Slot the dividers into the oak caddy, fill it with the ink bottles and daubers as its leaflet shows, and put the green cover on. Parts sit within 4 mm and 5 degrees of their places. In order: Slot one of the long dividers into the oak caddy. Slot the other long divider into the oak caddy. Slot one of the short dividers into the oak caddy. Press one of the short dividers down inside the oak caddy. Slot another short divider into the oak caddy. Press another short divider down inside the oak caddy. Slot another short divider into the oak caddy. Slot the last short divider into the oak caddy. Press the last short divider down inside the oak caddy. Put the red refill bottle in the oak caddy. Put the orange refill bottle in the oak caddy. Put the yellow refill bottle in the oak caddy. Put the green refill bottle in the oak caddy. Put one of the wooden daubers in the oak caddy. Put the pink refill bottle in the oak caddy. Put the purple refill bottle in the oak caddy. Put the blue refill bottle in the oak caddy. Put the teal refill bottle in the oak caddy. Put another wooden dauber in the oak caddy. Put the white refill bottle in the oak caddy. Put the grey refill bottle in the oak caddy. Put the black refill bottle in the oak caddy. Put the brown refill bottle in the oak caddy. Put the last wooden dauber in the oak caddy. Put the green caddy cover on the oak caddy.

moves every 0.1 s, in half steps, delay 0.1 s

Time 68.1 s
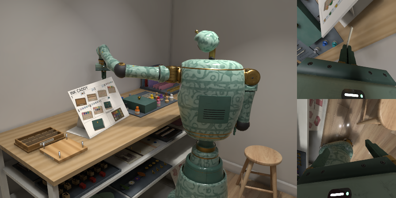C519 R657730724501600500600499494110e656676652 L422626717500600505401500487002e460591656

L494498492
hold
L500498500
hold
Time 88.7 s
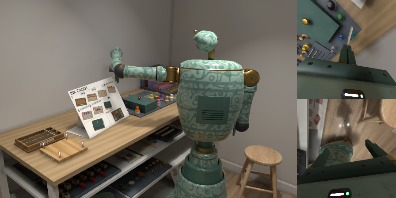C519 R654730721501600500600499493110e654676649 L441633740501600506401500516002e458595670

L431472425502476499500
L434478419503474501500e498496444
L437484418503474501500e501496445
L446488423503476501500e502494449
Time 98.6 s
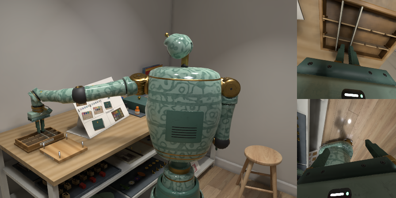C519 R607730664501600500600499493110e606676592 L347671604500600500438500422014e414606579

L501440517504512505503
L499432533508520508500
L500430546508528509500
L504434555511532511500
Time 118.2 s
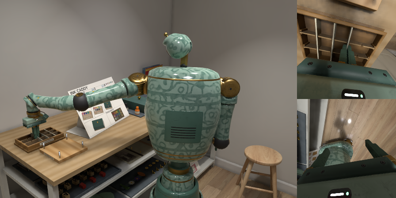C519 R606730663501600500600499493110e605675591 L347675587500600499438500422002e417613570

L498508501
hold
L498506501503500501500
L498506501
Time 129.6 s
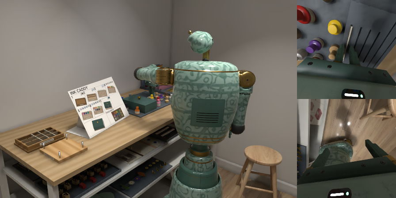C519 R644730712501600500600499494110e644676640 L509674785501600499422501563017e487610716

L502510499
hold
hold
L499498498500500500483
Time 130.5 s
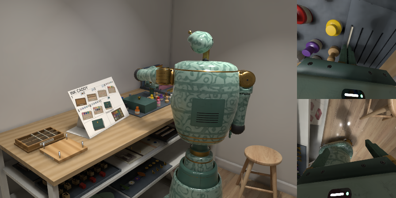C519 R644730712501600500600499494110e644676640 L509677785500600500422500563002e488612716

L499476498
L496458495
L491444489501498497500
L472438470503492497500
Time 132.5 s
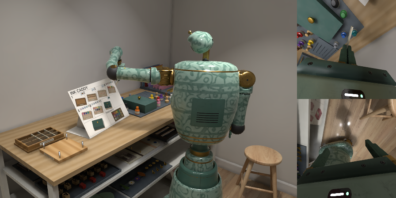C519 R644730712501600500600499494110e644676640 L440628736503598520401500512002e448595656

L411482431500476500500
L415490425500476500500e498504453
L419496421500476500500e501510450
L429502423498478501500e503508455
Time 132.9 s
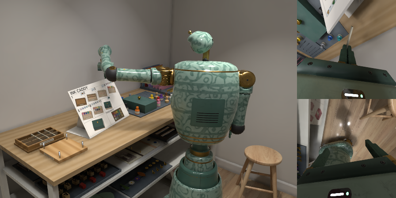C519 R644730712501600500600499494110e644676640 L422625720499598521400501494002e448596645

L437506427498480501500e504504457
L451506438498482501500e504502464
L462504451498486501500e504502472
L473504466498492501500
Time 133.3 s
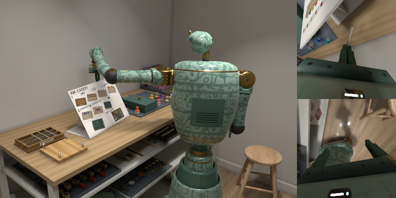C519 R644730712501600500600499494110e644675640 L411627706497598519402500481002e448597638

L485504480500496500500
L494502490
L498498496501498502500
L500498500
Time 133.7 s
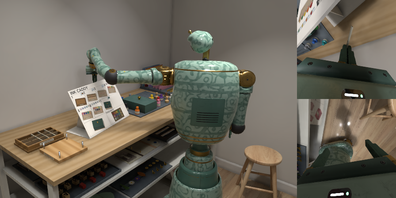C519 R644730712501600500600499494110e644675640 L408627703496598519402500479002e449597636

L500500500500500500500
L500500500
hold
hold
B498502500
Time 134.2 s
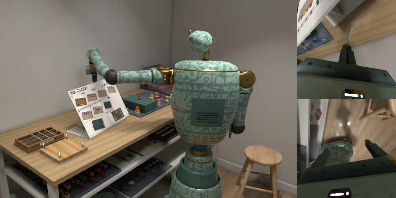C519 R644730712501600500600499494110e644675640 L408627703496598519402500479002e449597636

B493505500
B488508500
B483512500
B478515499
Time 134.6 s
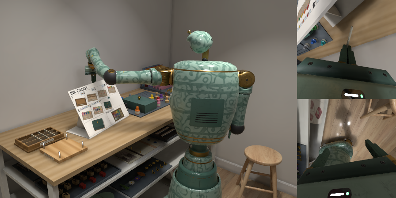C519 R642730708501600500600499494110e640675635 L406627700496598519402500479002e445597631

B474518499
B471521499
B468523499
B465524499
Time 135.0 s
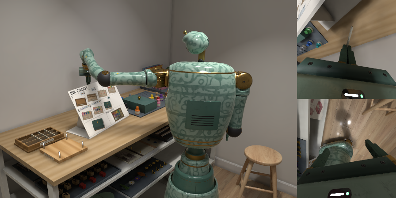C519 R633730697501600500600499494110e631675623 L397627689496598519402500479002e436597620

B463525500
L502498499 B461527499
B461527499
B463526499
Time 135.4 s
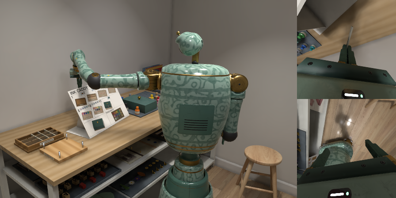C519 R621730681501600500600499493110e619675607 L385627674496598519402500480002e424597605

B463526499
B464525499
B467523500
B470521500
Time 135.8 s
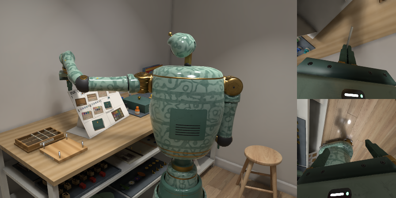C519 R610730666501600500600499493110e608675593 L373627660496598519402500480002e412597590

B473519499
B478516499
B482512500
B487509500
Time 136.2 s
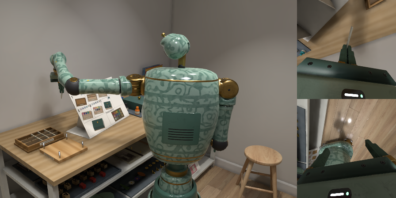C519 R602730657501600500600499493110e601675585 L366627650496598519402500480002e406597583

B492506500
hold
hold
hold
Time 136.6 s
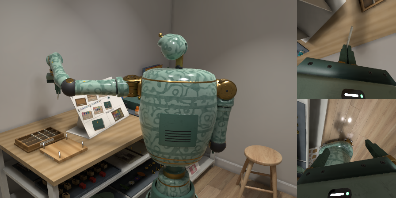C519 R599730653501600500600499493110e598675581 L363627647496598519402500480002e403597579

hold
hold
hold
hold
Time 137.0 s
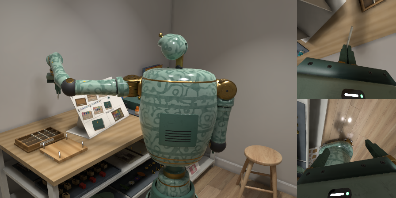C519 R599730653501600500600499493110e598675581 L363627647496598519402500480002e403597579

L499502492500498500500
L494508481500494500500
L487516464497490499500
L480524448497486499500
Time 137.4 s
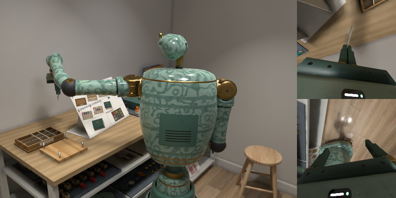C519 R599730653501600500600499493110e598675581 L362629644496598519403500477002e403597576

L475532430496480500500
L471536417493474499500e512512456
L470536409492472497500e512510458
L468536405491472495500e512506462
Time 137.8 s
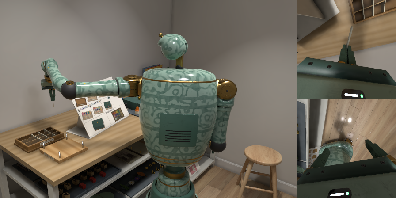C519 R599730653501600500600499493110e598675581 L356636629494599514408500461002e406599567

L467540403490472496500e514510466
L469544407491472495500
L469544407491472495500
L469540407491472495500
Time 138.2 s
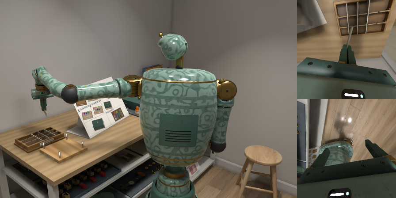C519 R599730653501600500600499493110e598675581 L350644611496600507416500445002e408601561

L473538405494472496500e509512481
L474538409494472496500e506518489
L476542419494476496500
L480544432497482497500
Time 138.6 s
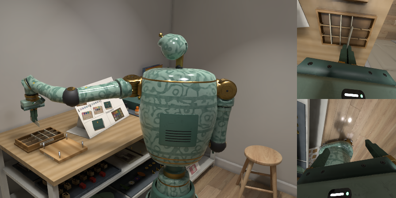C519 R599730653501600500600499493110e598675581 L344653590499600502430501429002e410603558

L487546453497488499500
L493544475497492499500
L498534490
L499522498
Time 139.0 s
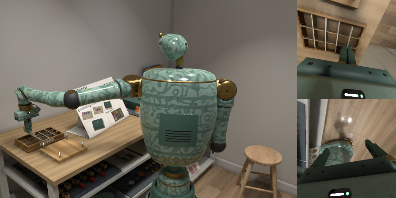C519 R599730653501600500600499493110e598675581 L341664580501600500438500422002e410607559

L500510500
hold
hold
hold
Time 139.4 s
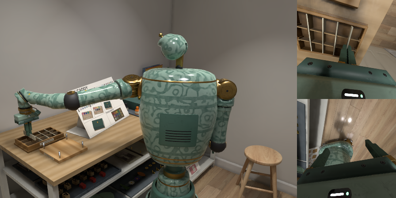C519 R599730653501600500600499493110e598675581 L341666580501600499438500422002e410608559

L499506498501500502500
L497514499
L497520499
L498524501
L500528500
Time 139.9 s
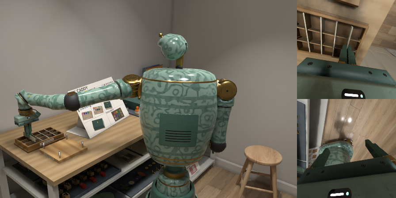C519 R599730653501600500600499493110e598675581 L340669579500600500438500422002e410610560

L500528500
L498530501
L498520501500500500500
hold
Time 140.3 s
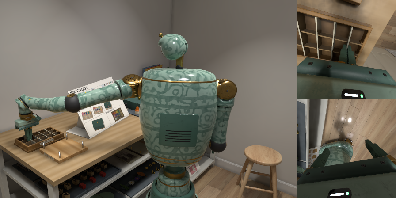C519 R599730653501600500600499493110e598675581 L340675579500600499438500422002e410612561

hold
hold
L500504500501500502512
hold
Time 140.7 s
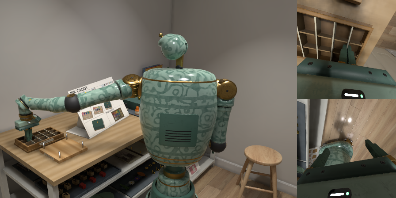C519 R599730653501600500600499493110e598675581 L340675579500600499438500422002e410612561

hold
hold
L500496500
L500488500
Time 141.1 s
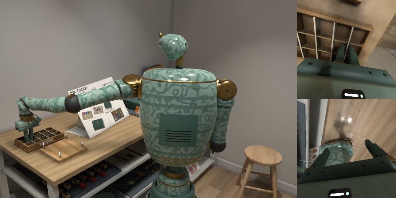C519 R599730653501600500600499493110e598675581 L340676579500600499438499422014e410612561

L500480500
L500470500
L498464505503500503500
L487474516508500509500
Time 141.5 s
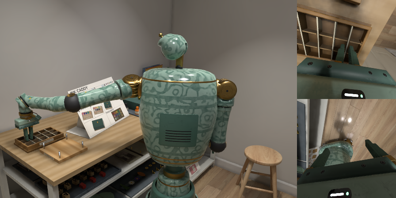C519 R599730653501600500600499493110e598675581 L340671580499600500438499422014e410609559

L479490526513500514500e507512495
L473498533514500518500e504520498
L475502533513500516500
L483508522509500511500
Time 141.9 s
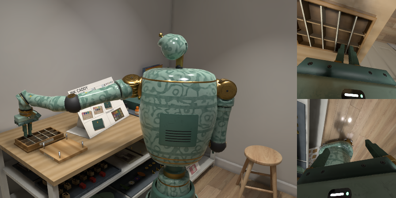C519 R599730653501600500600499493110e598675581 L336669586488599509438500422014e411612559

L492514512505500507500
L498516505
L500514500501500502500
hold
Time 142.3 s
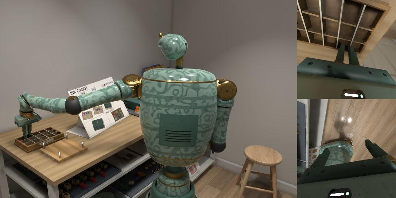C519 R599730653501600500600499493110e598675581 L334671588485598512438500422014e411614559

hold
L500502500
hold
E492499
E468496
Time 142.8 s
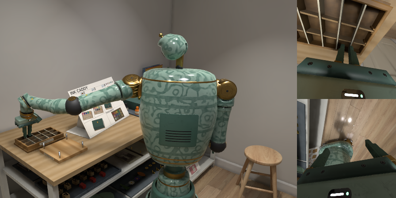C519 R599730653501600500600499493110e598675581 L334672588484598512438499422014e411614559

E435491
E405487
E389485
E394486
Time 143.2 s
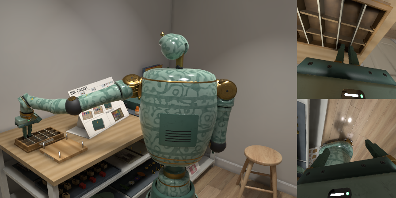C519 R599730653501600500600499493110e598675581 L334672588484598512438499422014e411614559

E418489
hold
hold
hold
